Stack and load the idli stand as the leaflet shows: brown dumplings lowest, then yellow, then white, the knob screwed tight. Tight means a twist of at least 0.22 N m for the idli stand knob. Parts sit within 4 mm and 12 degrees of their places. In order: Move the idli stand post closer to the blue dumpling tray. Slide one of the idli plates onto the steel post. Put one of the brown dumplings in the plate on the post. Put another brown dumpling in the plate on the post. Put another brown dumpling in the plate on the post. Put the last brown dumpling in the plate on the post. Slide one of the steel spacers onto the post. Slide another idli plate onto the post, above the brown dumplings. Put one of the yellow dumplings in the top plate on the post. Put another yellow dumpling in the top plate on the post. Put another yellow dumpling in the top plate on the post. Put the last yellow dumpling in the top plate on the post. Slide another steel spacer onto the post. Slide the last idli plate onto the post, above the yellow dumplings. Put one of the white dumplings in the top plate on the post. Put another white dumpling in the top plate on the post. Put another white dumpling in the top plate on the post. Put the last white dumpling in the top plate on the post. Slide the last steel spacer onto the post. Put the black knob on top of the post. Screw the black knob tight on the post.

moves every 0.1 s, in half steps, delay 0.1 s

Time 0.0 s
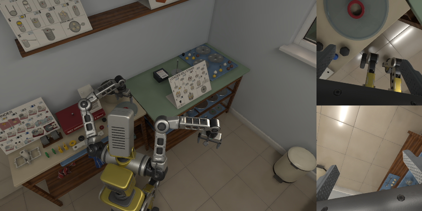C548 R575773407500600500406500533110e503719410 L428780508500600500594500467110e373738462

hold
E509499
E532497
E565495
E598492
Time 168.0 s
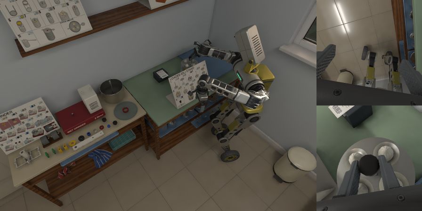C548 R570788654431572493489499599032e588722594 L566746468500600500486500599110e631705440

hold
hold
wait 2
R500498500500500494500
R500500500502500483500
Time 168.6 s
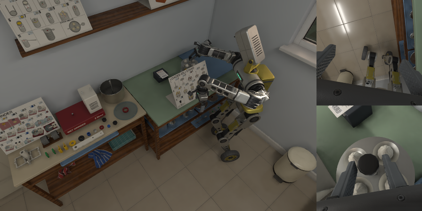C548 R571788654431572493489499599044e588722594 L566746468500600500486500599110e631705440

R501500499503500473500
R501500499503500467500
R501500499504500463500
R501502501506500462500
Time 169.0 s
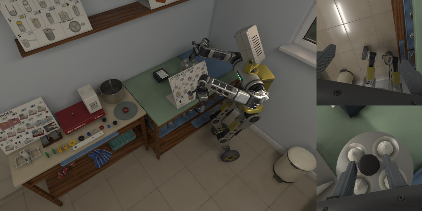C548 R571788654444583494489500599044e588724589 L566746468500600500486500599110e631705440

R501502501504500463500
R503502500503500462500
R503500500503500462500
R503500500504500463500
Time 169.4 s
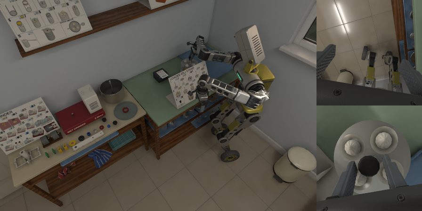C548 R571788654470595497489500599044e587728584 L566746468500600500486500599110e631705440

R503500500504500466500
R503500500503500470500
R503500500503478479500
R501502501502442491500e500496503
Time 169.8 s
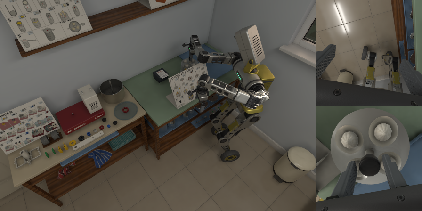C548 R572788654496600499489500599044e587733583 L566746468500600500486500599110e631705440

R500502500500416497500
R500500500500408500500
R500500500500406500500
R500500500499406501500e503484500
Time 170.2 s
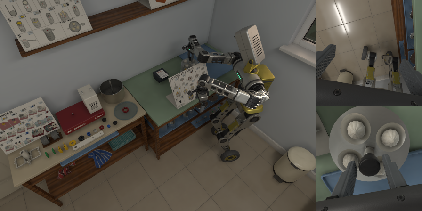C548 R572789654500600500439500579044e587732584 L566746468500600500486500599110e631705440

R500500500499406501500
R500500500500406500500
R500500500500406500500e503486503
R499500499500408500500
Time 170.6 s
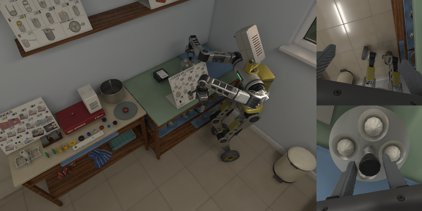C548 R572789654500600500402500521044e587730584 L566746468500600500486500599110e631704440

R500498500500408500500
R500498500500406500500e504484501
R500500500500426500500
R500502500500464500500
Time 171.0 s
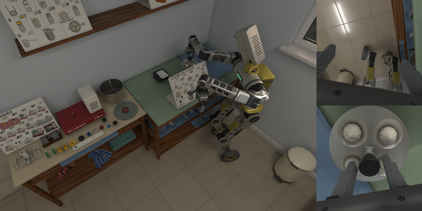C548 R572788654500600500411500454044e588726584 L566746468500600500486500599110e631704440

hold
R500500500
R500500500500502500460
R500500500500500500460
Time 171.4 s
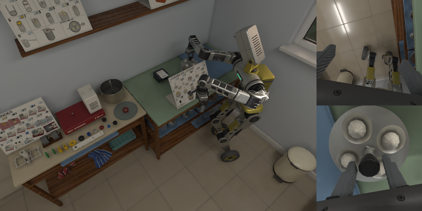C548 R572789654500600500420500440044e588726584 L566746468500600500486500599110e631704440

R500500500500500500460
R500500500500500500490
R500500500500500500490
R500500500500500500490
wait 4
R500500500500542500500
R500502500500584500500e497512497
